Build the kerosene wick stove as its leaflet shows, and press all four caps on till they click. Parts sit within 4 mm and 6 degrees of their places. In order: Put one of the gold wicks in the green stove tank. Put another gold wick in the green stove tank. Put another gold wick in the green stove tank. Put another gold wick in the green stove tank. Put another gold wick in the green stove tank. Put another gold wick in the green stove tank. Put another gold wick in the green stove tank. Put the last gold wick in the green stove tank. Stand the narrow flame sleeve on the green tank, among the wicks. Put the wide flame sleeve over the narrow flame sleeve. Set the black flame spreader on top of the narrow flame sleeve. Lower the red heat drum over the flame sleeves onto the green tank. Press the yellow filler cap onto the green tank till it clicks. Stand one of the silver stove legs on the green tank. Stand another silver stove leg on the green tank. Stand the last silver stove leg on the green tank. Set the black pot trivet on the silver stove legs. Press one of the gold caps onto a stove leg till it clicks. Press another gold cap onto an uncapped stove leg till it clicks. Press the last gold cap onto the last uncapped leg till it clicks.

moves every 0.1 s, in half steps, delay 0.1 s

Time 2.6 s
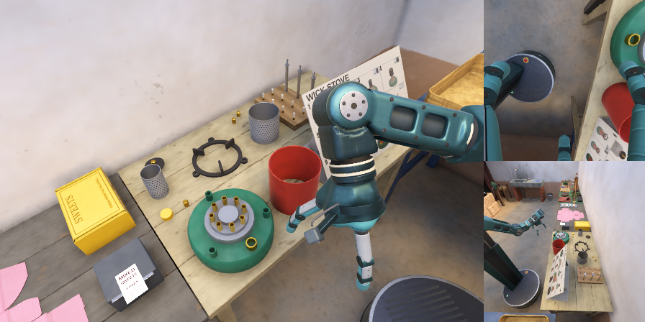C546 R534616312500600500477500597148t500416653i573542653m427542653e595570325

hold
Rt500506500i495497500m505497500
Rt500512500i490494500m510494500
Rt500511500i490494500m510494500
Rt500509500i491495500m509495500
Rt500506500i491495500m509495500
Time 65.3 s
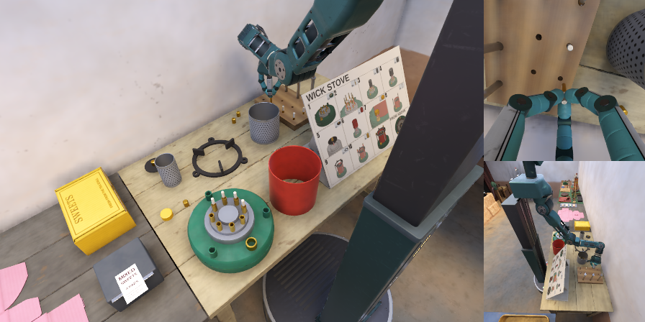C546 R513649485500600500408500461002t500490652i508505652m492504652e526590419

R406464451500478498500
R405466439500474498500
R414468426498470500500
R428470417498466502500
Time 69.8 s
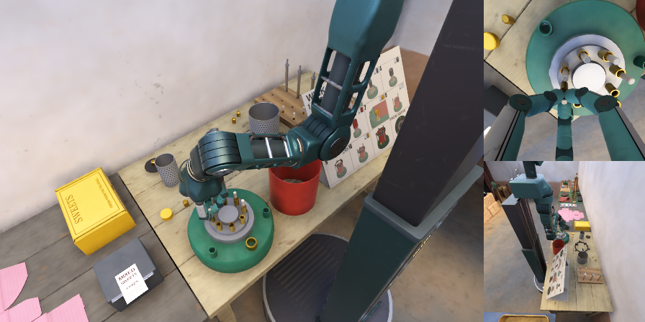C546 R469640346500600500582501443002t500490652i508505652m492505652e537605367

Rt500499500
Rt500498499i501501499m499501499
Rt500498500i502501500m498501500
R500498500t500494500i506503500m494503500
R500482500t500492500i508504500m492505500
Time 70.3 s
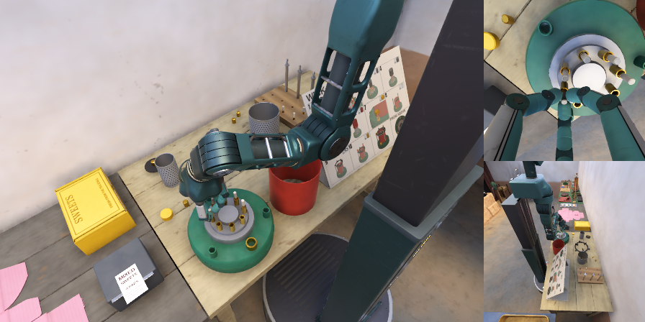C546 R469640346500600500582500443008t500487652i511506652m490506652e537605367

R500464502500502500500t500494500
R509460513500506500500m496502500
R520464531500512500500
R538472557500524500500
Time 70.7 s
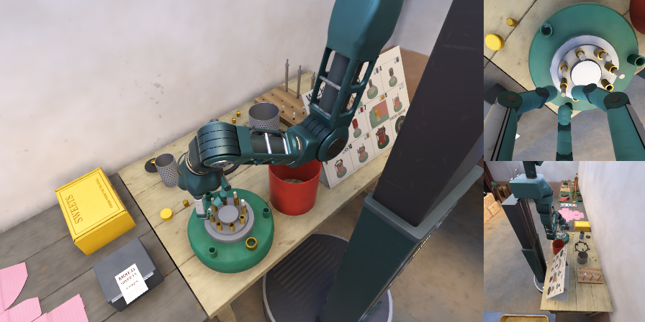C546 R470634348499600500581501441024t500480652i518510652m482510652e537605367

R552482580500536500500
R561496592500542500500
R561508592500542498500
R559518590500542498500
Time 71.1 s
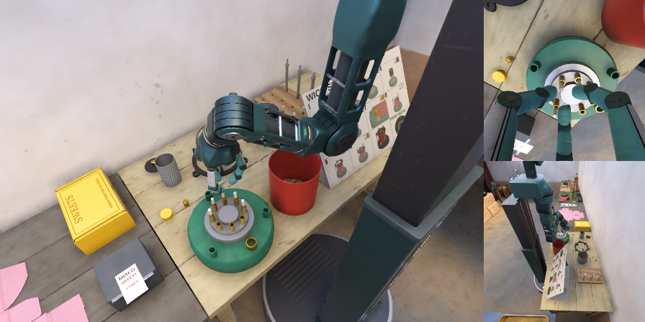C546 R480630362499600500565500424024t500480652i518510652m482510652e544606372

R554522582502540500500
R541520563502530500500
R527514542502520500500
R514508521
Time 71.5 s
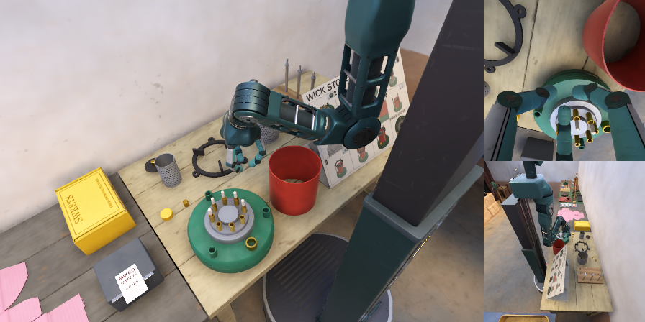C546 R492635380499600499540500408024t500480652i518510652m482510652e558605375

hold
hold
hold
R500494500
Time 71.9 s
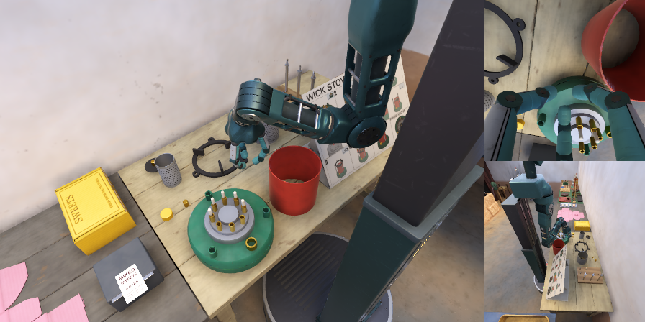C546 R493635382499600500538500407024t500480652i518510652m482510652e559605375

R500482500500502500500e498482500
R500466500e498464500
R500454500e498456500
R500448500e496458498
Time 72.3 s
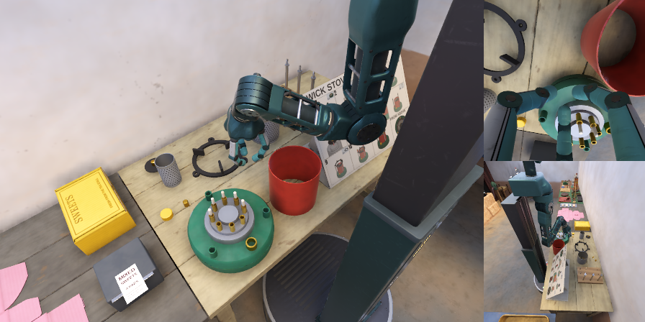C546 R493630382499600500537500407024t500480652i518510652m482510652e559599375

R500450500e496458498
R500462500e500458500
R500478500e506464502
hold
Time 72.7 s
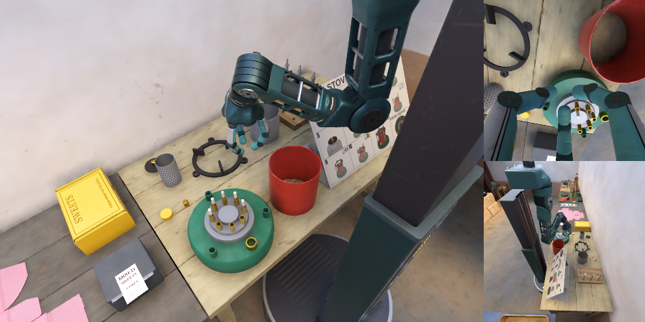C546 R493621382499600500537500407024t500480652i518510652m482510652e559591375

hold
hold
hold
hold
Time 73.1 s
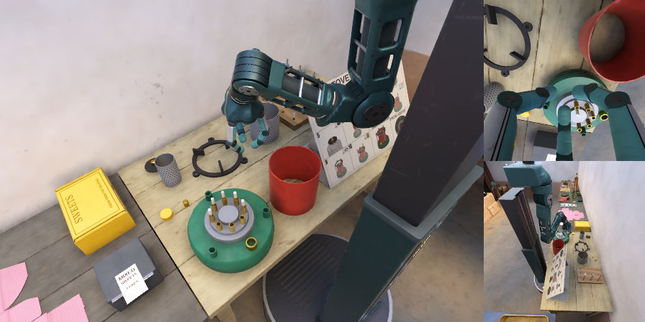C546 R493620382499600500537500407024t500480652i518510652m482510652e559590375

B500500503
B499500513
R500500500 B498500528
R500500498 B498500543
B497500554
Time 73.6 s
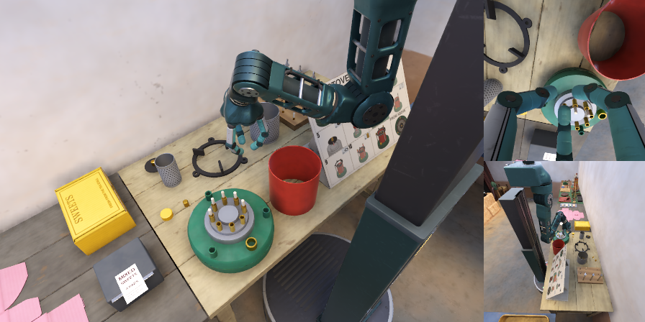C546 R492620378499600500542500409024t500480652i518510652m482510652e558590375

R500500498500498500500 B496500563
B496500570
B496500573
B496500574
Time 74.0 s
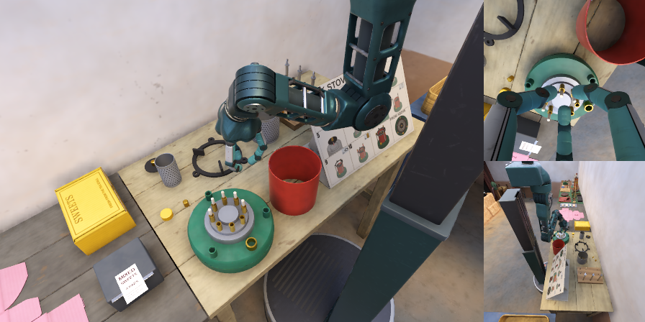C546 R490620365499600500557500418024t500480652i518510652m482510652e557590373

B496500571
B496500565
B496500556
B497500546
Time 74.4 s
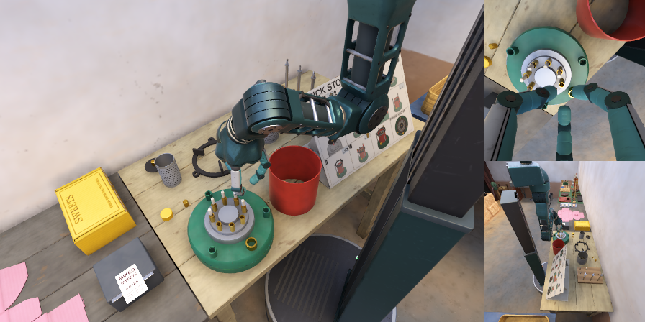C546 R492620347499600500575500434024t500480652i518510652m482510652e554590370

B498500533
B499500518
hold
R498500504
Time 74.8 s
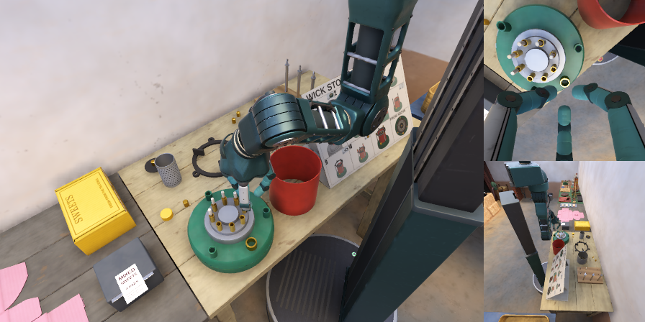C546 R494620340499600500580500440024t500480652i518510652m482510652e554590369

hold
R500500500
hold
hold
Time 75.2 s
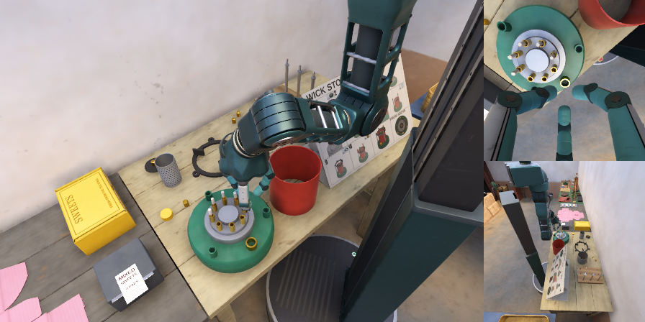C546 R494620341499600500580500440024t500480652i518510652m482510652e554590369

hold
R504498515500508500500
R507496535500518500500
R508492560500532500500
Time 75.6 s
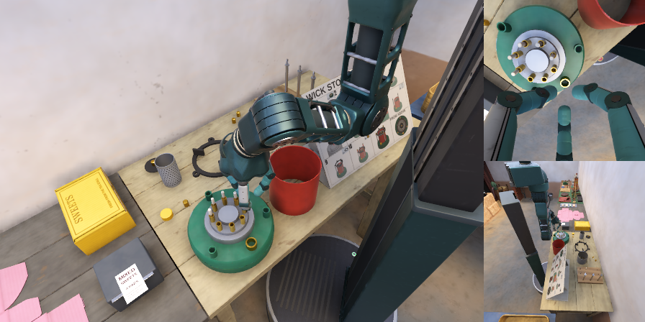C546 R494620343499600500578500437024t500480652i518510652m482510652e556590370

R509488581500542500500
R510486592500548500500
R510486595501552498500
R513486594503552499500
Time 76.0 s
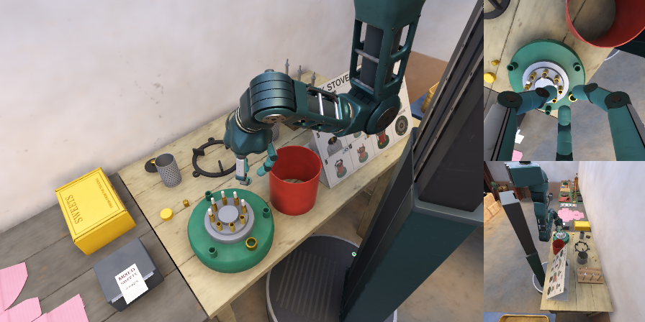C546 R496618360499600499554500416024t500480652i518510652m482510652e561590368

R517488596503552499500
R523490597503552499500
R528490595502552501500
R535490594502550501500
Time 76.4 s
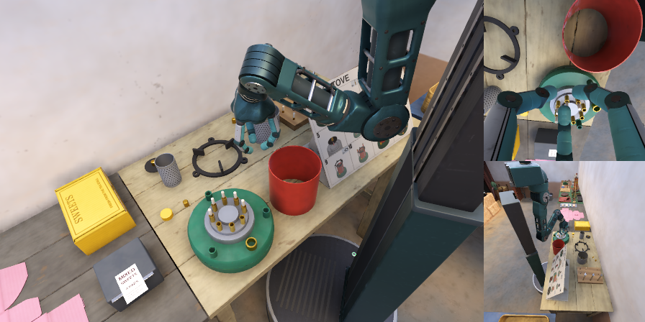C546 R501615381500600499518499402024t500480652i518510652m482510652e561590361

R537492595503548499500
R537492595503548499500
R536492597503550499500
R536492597501550498500
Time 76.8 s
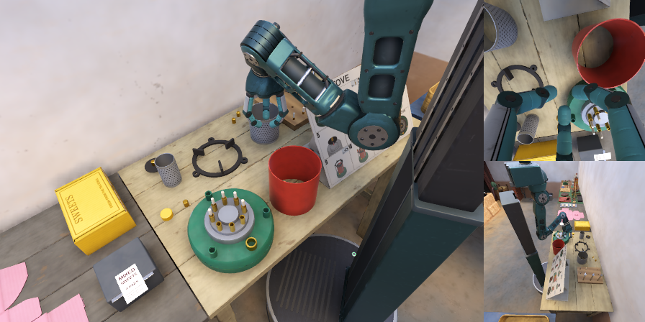C546 R509613401499600499481499402024t500480652i518510652m482510652e554590358

R536496597501548498500
R538500598504548497500
R539506596504548497500
R542518595501548498500
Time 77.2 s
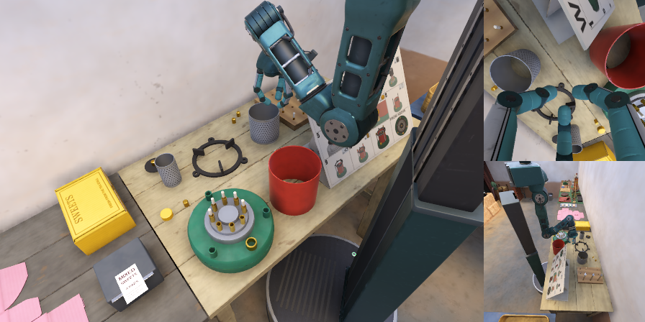C546 R517613422499600500447500415024t500480652i518510652m482510652e544591366

R543530591501546498500
R546544586501544498500
R547558580503542499500
R548568574503540499500
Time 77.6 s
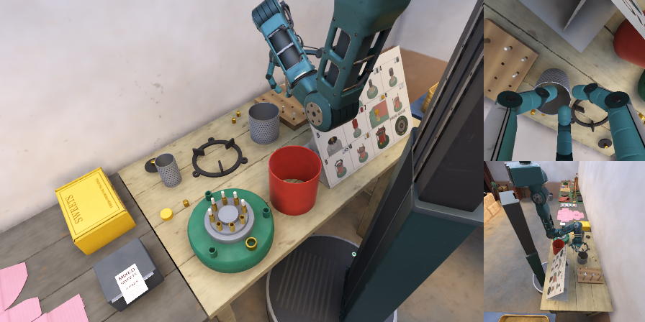C546 R526619438500600499424499435024t500480652i518510652m482510652e540590374

R550576570503538499500
R548580569501534498500
R545582570501534498500
R543576571503534499500
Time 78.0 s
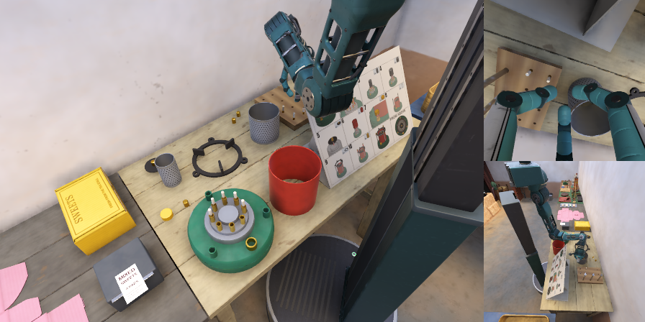C546 R536635453500600499409500459024t500480652i518510652m482510652e540588384

R539568569503532499500
R528548559502524501500
R517528542502516501500
R508512520501508498500
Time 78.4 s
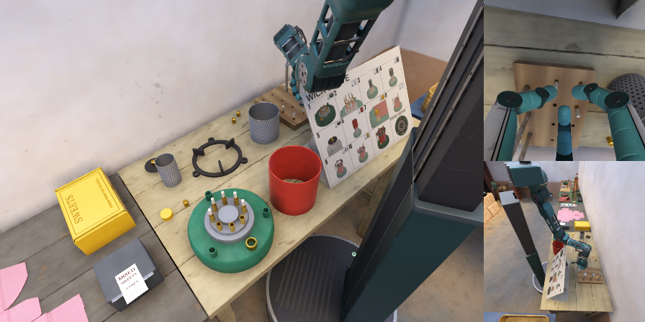C546 R545649468500600500402499480024t500480652i518510652m482510652e540582400

hold
R498500499
hold
R500500500
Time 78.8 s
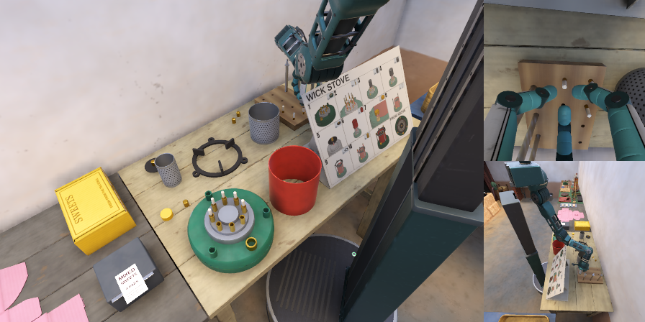C546 R546651470500600500401500484024t500480652i518510652m482510652e539580404

R502502501t500502500i498499500m502499500
R502514501t500504500i496498500m504498500
R500526500t500504500
R500532500t500504500i496498500m504498500
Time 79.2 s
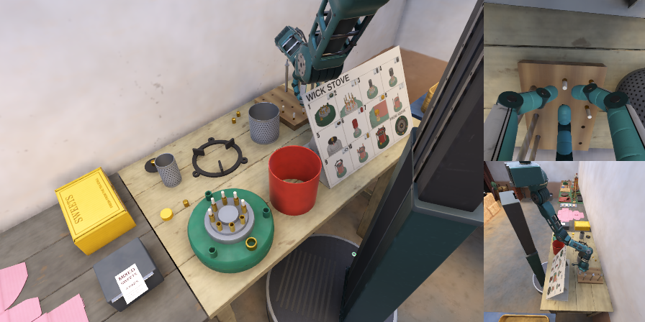C546 R546653470500600500401500484019t500483652i516509652m485509652e539580404

R500532500t500504500i496498500m504498500
R500528500t500504500i496498500m504498500
R500524500t500504500i496498500m504497500
R500514500t500504500i496497500m505497500
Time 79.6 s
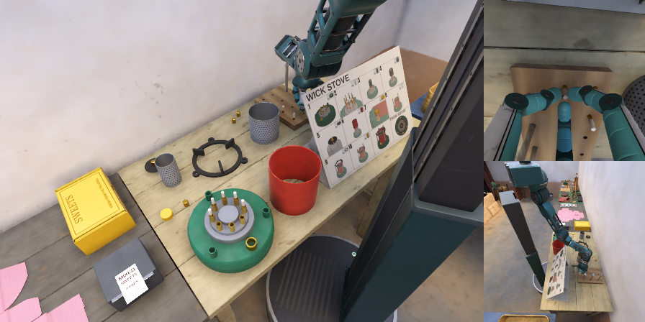C546 R546659470500600500401500484009t500488652i511507653m489506653e539578407

Rt500504500i496497500m505497500
Rt500501500i498499499m502499499
Rt500505497i492496495m507496495
Rt500510494i486492491m513492491
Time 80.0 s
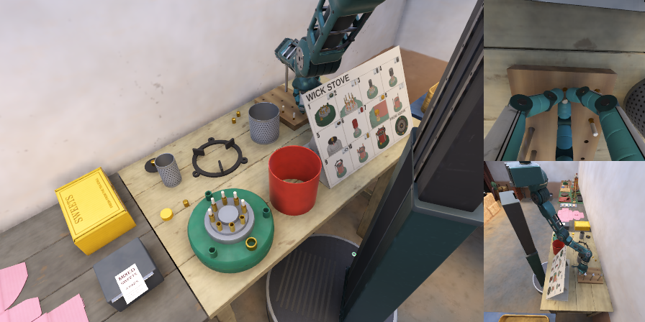C546 R546660470500600500401500484005t500489653i510506653m491505653e539578407

R500498500t500512493i484491489m516491489
R500480500
R500462500
R493456501500498500500
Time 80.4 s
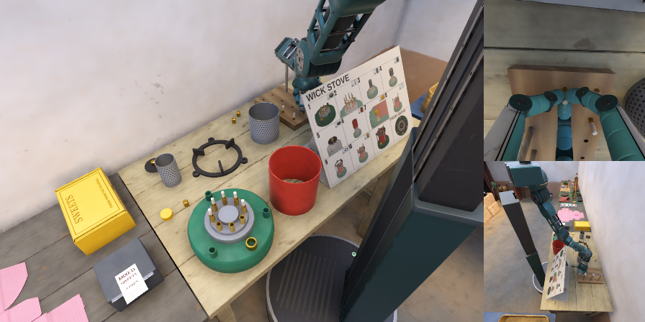C546 R546659470500600500401500484002t500491652i509505652m492505652e539579406

R483456503500494500500
R457454510500486500500
R430454514499478502500
R407454516500474500500
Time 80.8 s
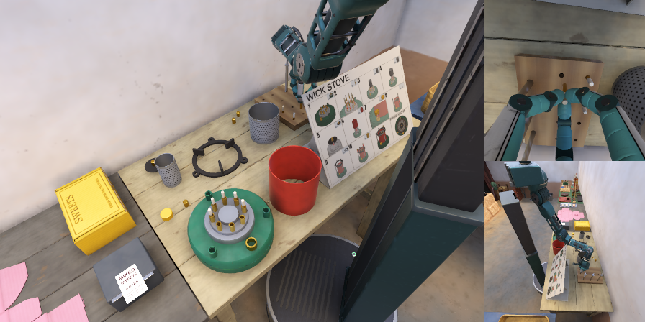C546 R540648472500600500403500476002t500491652i509505652m492505652e536580404

R394456514500472500500
R385462505500476500500
R383468497499484502500
R385478484499498502500
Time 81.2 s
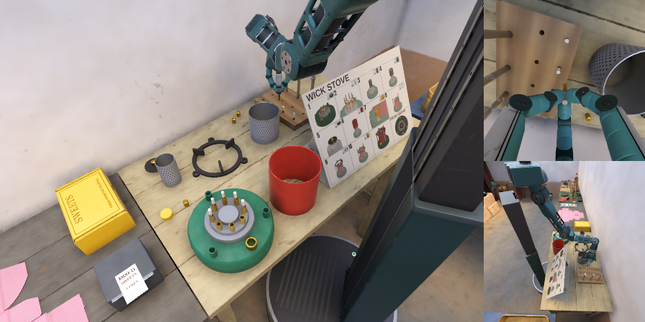C546 R516639474500600500409500459002t500491652i509505652m492505652e525576406

R389488471500512500500
R402502455500526500500
R413510445499538502500
R429516442499548502500
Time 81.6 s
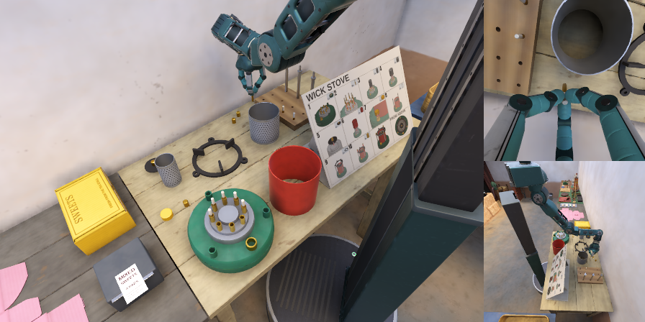C546 R496637468500600500406501467002t500491652i509505652m492505652e516572407

R440518441499556502500
R451522442499560502500
R459522443500564500500
R466520447500566500500
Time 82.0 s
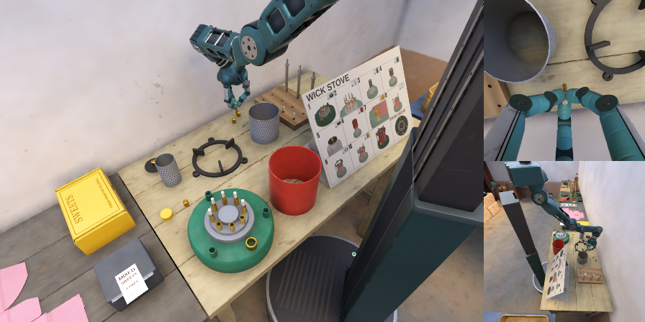C546 R481642453500600500401500512002t500491652i509505652m492505652e505565408

R469518451499568502500
R472518454499570502500
R476516459497570501500
R480512468499570502500
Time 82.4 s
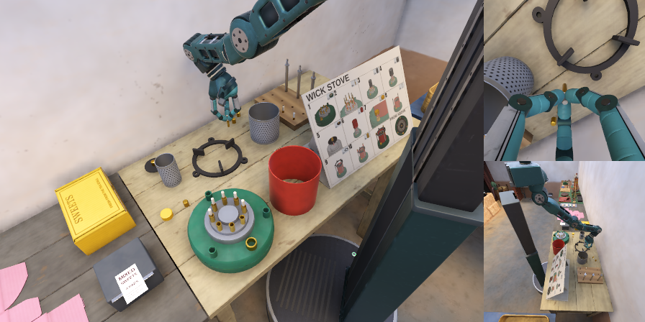C546 R475646444500600501416500554002t500491652i509505652m492505652e502562409

R484508474500566500500
R490506479500552500500
R492502489499536502500
R496502494499518502500
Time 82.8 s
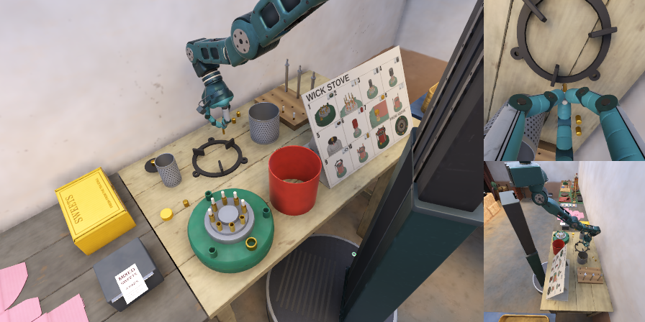C546 R471648438500600501449500586002t500491652i509505652m492505652e504564408

hold
hold
hold
R499500497500512500500
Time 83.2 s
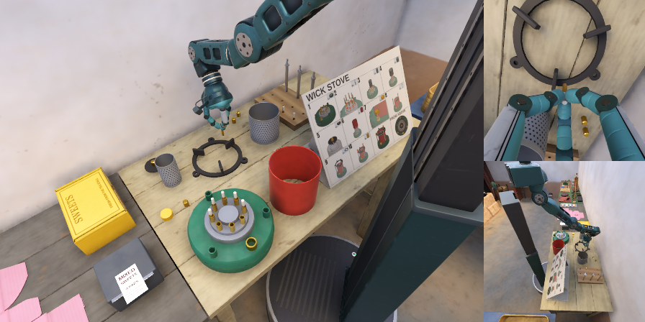C546 R471648437500600500456500590002t500491652i509505652m492505652e505565408

R495500493500528500500
R491500487500548500500
R491498482500566500500
R492496480499574502500
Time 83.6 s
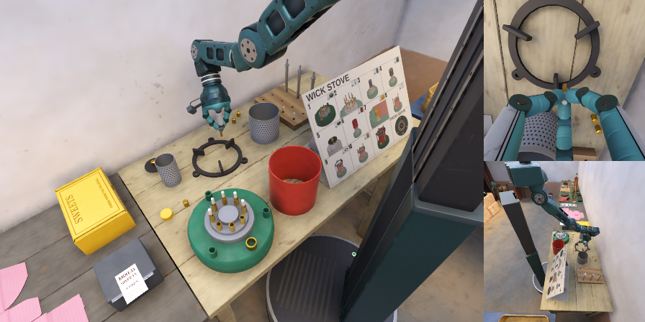C546 R469648435500600501481499598002t500491652i509505652m492505652e507567406

R496492478499578502500
R500486473500578500500
R506480465500576500500
R513474453500570500500
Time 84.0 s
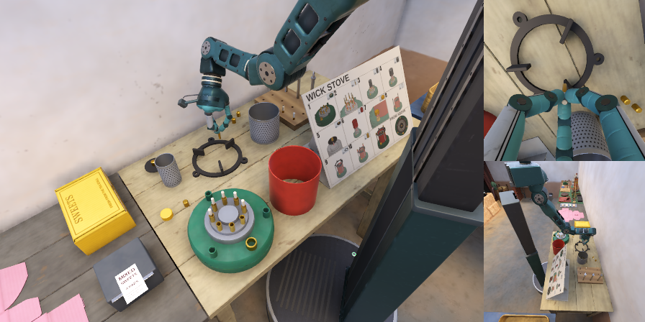C546 R469645428500600501544500590002t500491652i509505652m492505652e519580394

R523470437500558500500
R530466419499538502500
R538462403499520502500
R542464394500502500500
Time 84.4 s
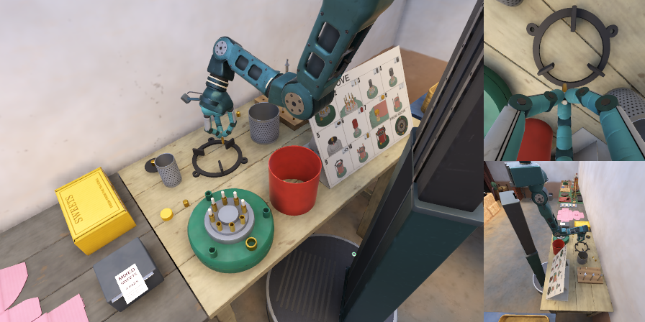C546 R475638412499600500569501572002t500491652i509505652m492505652e533589377

R543466387501486498500
R543470387499476497500
R542474389498470499500
R539476392498466499500
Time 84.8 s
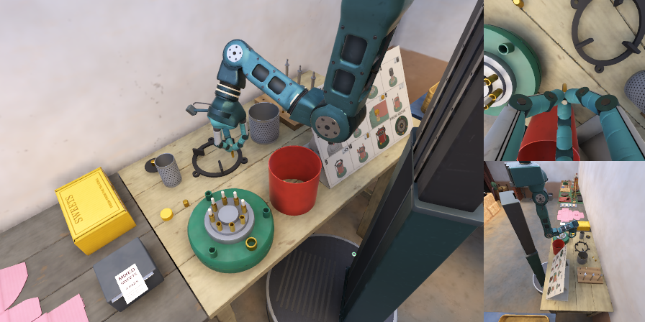C546 R484631387500600501558500582002t500491652i509505652m492505652e546591363

R536478393500462500500
R532480393500460500500
R530482392498458499500
R525488394498458499500
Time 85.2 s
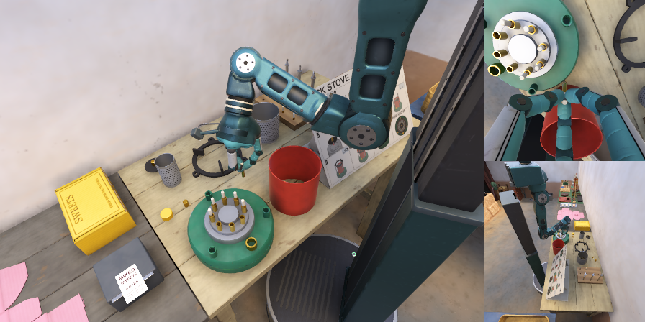C546 R492626364499600501532499595002t500491652i509505652m492505652e556590359

R516494398498460499500
R499504414498466499500
R485512436498476499500
R472518466
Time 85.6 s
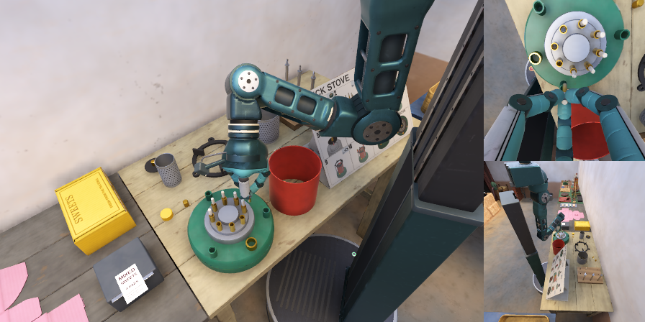C546 R493626345500600501508499600002t500491652i509505652m492505652e556590363

R468520488497500501500
R479514498
hold
R500500500500500500500
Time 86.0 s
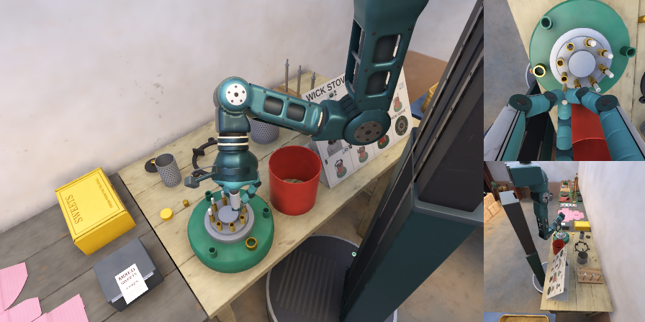C546 R488629344500600500508500600002t500491652i509505652m492505652e553591363

hold
R498502499
R498516499
R498530499
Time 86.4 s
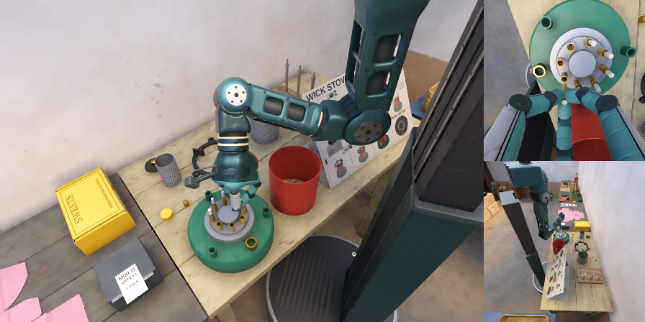C546 R488631344500600500509500600002t500491652i509505652m492505652e553591363

R500534500
R500532500
R500532500
R502532501
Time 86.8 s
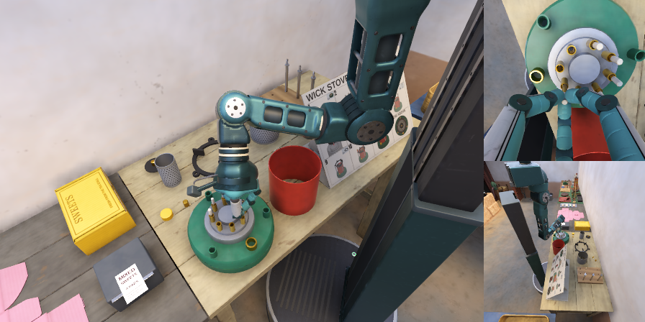C546 R488638343500600500508500600002t500491652i509505652m492505652e555591363

R500520500
R500506500
hold
hold
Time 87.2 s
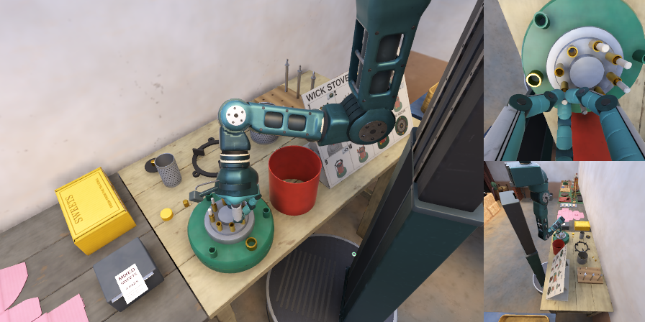C546 R488640343500600500508500600002t500491651i508505652m492505652e555590363

Rt500506497i493495496m508495496
R500502500t500501500i499500500m501500500
Rt500499500i501500500m499500500
Rt500498500i501501500m499501500
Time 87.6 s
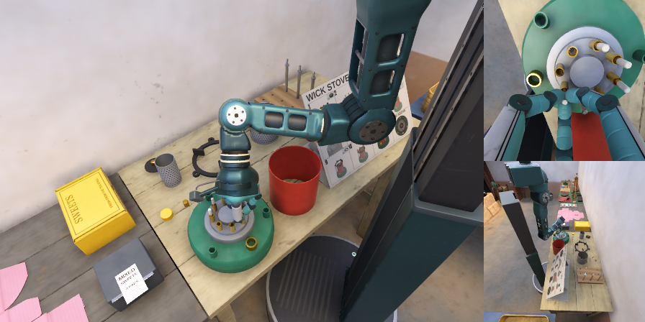C546 R488640343500600500508500600005t500490652i510506652m491505653e555590363

Rt500498499i501501499m498501499
R500498500t500497499i502501499m498501499
R500482500t500492500i507504500m493504500
R501464503
R504460515500506500500
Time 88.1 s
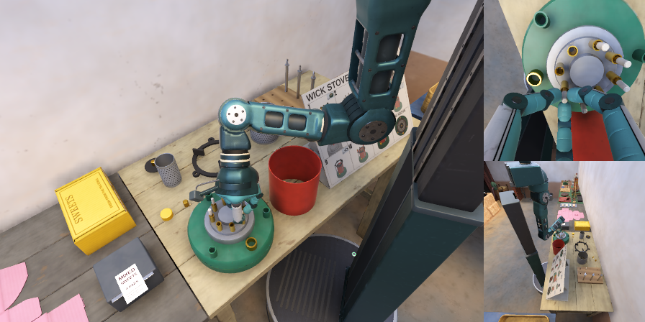C546 R488639343500600500508500600012t500485651i513507652m488507652e555590363

R510464534500514500500t500498501
R518472563500526500500
R525478589500536500500m499501500
R529484602501544498500
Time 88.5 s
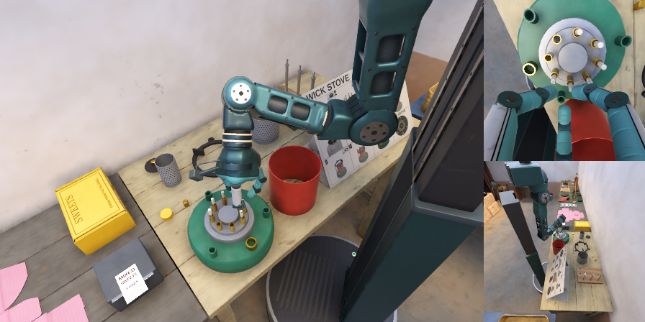C546 R490631351500600500519500598023t500480652i517510652m483510652e558590361

R529490607503546499500
R527494606503548499500
R526496605503550499500
R526498605503550499500
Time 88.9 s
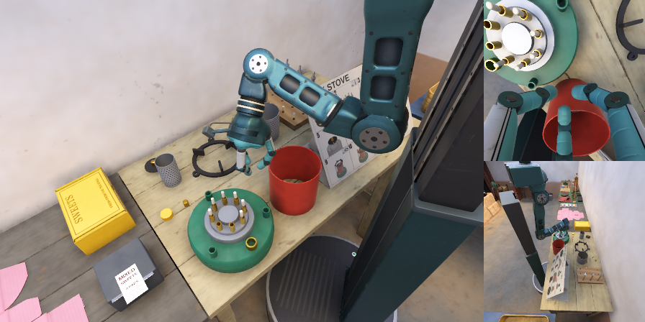C546 R497629376500600499554501584024t500480653i517510652m482510652e558590354

R526502605501548498500
R526508607501546498500
R529512611503544499500
R530516614503540499500
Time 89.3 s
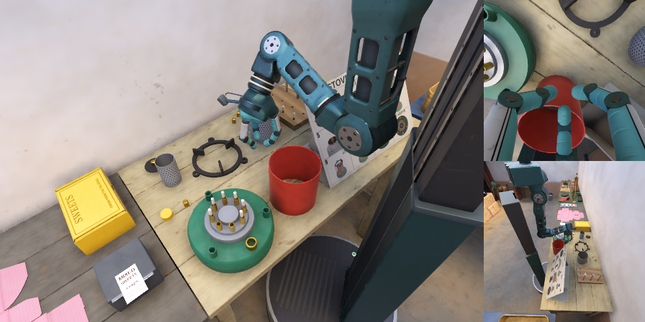C546 R503629399500600499580501560024t500480653i517510652m482510652e550591357

R531520616503536499500
R534522618503534499500
R536520619503532499500
R539516618501532498500
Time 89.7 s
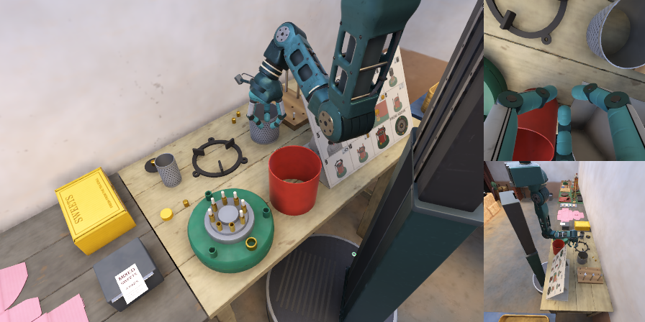C546 R510634423500600500593500536024t500480653i518510652m482510652e545591370

R541514615501534498500
R543508609503538499500
R545506606502542501500
R544510603502544501500
